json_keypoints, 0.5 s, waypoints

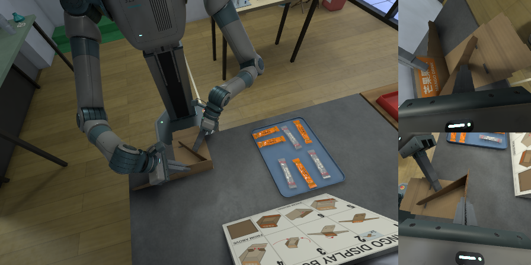R 659 -28 97, -2 58 -82, 100 -1 -4, 2. L 553 29 37, 36 -57 -74, -80 22 -56, 0. Base. Camera 929 30 763, -53 4 -85, 25 96 -11
{"right": {"points": [661.7, -96.7, 194.7, 648.1, -27.4, 97.0, 669.7, -27.7, 96.2]}, "left": {"points": [509.9, 96.7, 125.7, 545.1, 31.0, 31.1, 561.2, 26.6, 42.2]}, "base": [0.0, 0.0, 0.000]}

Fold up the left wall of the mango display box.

{"right": {"points": [661.7, -97.2, 194.1, 649.3, -27.9, 96.4, 669.3, -28.2, 95.7]}, "left": {"points": [560.1, 30.3, 119.8, 612.4, -27.5, 28.0, 626.3, -32.8, 41.5]}, "base": [-0.1, 0.0, 0.000]}
